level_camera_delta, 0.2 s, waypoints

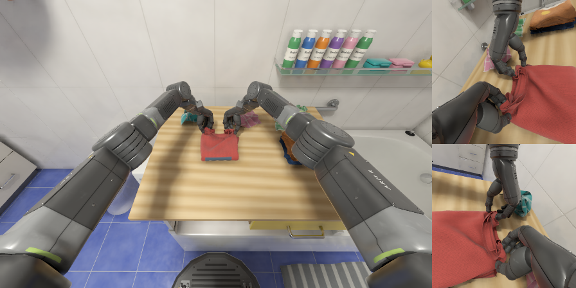R 74 512 551, 1 97 -22, -75 15 65, 25, tips 15 27 125, 21 67 125, 4 66 125, -12 67 122, -28 69 109. L -51 512 554, 0 97 -22, -74 -15 -66, 14, tips 15 -35 124, 21 -65 125, 4 -63 125, -12 -60 121, -28 -62 109. Base. Head 0 45. Camera 1373, 0 74 67, 100 0 0

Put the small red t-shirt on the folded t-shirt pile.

R500494500500500500501t500500500i500500500m500500500r500500500l500500500 L500494500500500500501t500502500i500500500m500500500r500501500l500501500 B500500500
